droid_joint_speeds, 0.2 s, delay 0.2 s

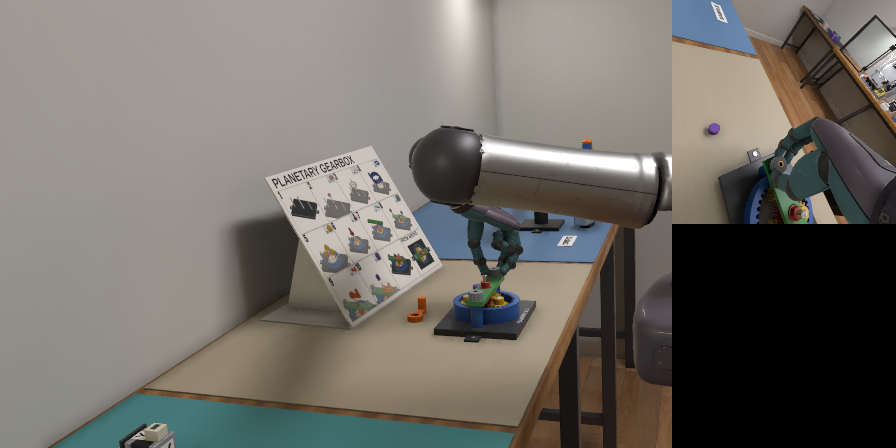R joints -31 78 -85 91 42 74 79, 471 -221 77, 1 0 -100, -66 -75 0, 17, tips 15 30 124, 24 62 125, 6 60 125, -11 43 56, -22 42 51. Torso joints 684. Camera -91 1127 467, 54 -82 -20, -84 -53 -8

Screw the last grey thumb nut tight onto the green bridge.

[0.37, -0.17, 0.31, -0.32, 0.02, 0.43, 1.06, 0.98, 0.000, 0.000, 0.000, 0.000, 0.000, 0.000, 0.000, 0.000, 0.000, 0.000, 0.000, 0.000, 0.000, 0.000, 0.000, 0.004]
